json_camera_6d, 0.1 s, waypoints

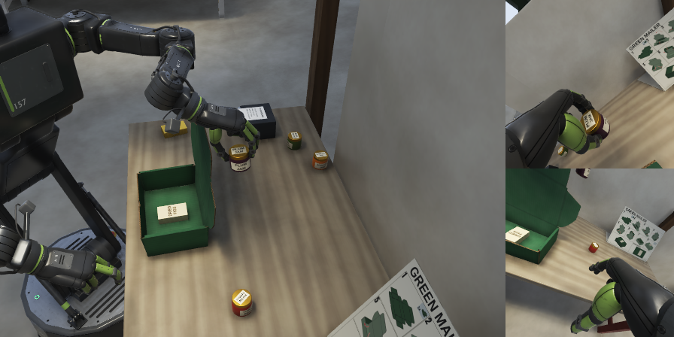R -356 243 986, 7 61 79, 100 -8 -2, 96, tips 15 -12 123, 24 105 125, 7 107 125, -10 40 66, -22 39 60. L -32 -35 1034, 27 73 63, -96 22 15, 43, tips 15 -16 124, 23 -75 126, 6 -74 125, -10 -42 56, -22 -42 51. Base. Camera 989, 1 -75 -67
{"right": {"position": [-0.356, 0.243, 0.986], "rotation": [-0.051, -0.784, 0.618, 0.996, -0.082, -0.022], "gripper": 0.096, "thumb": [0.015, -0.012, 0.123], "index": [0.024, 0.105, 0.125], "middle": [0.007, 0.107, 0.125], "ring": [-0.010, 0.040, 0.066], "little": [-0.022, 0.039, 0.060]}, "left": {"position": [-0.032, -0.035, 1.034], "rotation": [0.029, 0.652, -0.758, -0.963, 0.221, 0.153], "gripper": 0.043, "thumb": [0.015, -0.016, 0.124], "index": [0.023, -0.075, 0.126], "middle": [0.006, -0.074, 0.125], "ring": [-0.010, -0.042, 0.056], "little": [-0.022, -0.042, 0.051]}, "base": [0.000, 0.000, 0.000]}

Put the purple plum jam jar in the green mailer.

{"right": {"position": [-0.356, 0.243, 0.986], "rotation": [-0.051, -0.788, 0.614, 0.996, -0.081, -0.021], "gripper": 0.096, "thumb": [0.016, -0.012, 0.123], "index": [0.023, 0.106, 0.124], "middle": [0.007, 0.106, 0.125], "ring": [-0.009, 0.040, 0.065], "little": [-0.021, 0.039, 0.060]}, "left": {"position": [-0.070, -0.004, 1.019], "rotation": [0.024, 0.653, -0.757, -0.962, 0.221, 0.160], "gripper": 0.028, "thumb": [0.016, -0.037, 0.120], "index": [0.022, -0.065, 0.124], "middle": [0.005, -0.063, 0.121], "ring": [-0.010, -0.041, 0.057], "little": [-0.022, -0.042, 0.051]}, "base": [0.000, 0.000, 0.000]}
